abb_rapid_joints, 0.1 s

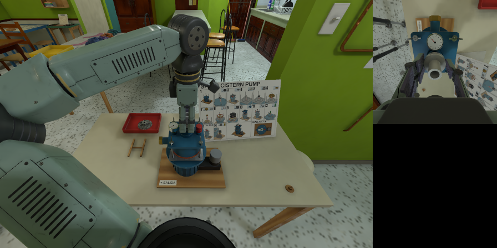R joints -67 116 64 116 55 99 32, 590 -1 278, 0 0 -100, 100 0 0, 48. Torso joints 620. Base. Head 0 43. Camera 239 0 595, 73 0 -68, 0 -100 0
MoveAbsJ [-67.3,115.6,64.3,116.4,55.4,99.3,32.3], vmax, fine, tool0;
g_MoveTo 47.8;
Set_torso [619.7];
Set_base [0.0,0.0,0.0];
Set_head [0.0,43.0];

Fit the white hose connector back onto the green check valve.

MoveAbsJ [-67.4,115.1,64.8,117.1,55.9,98.7,32.2], vmax, fine, tool0;
g_MoveTo 36.3;
